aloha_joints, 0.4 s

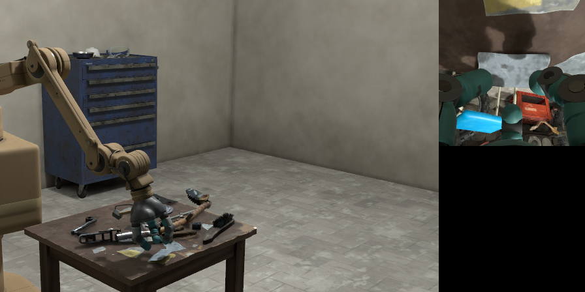R joints 74 75 138 4 71 -73, 253 -711 656, 16 -29 -94, 99 0 16, 39, tips 0 -32 120, 26 15 119, -25 14 119. Torso joints 20. Camera -617 -1948 1262, 65 73 -22, 75 -66 3
[1.287, 1.304, 2.410, 0.073, 1.245, -1.275, 0.29, 0.000, -0.032, 0.120, 0.026, 0.015, 0.119, -0.025, 0.014, 0.119, 0.020]

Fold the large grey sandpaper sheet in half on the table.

[1.325, 1.035, 2.626, 0.138, 1.095, -1.334, 0.55, 0.000, -0.048, 0.120, 0.042, 0.024, 0.120, -0.042, 0.024, 0.120, 0.020]
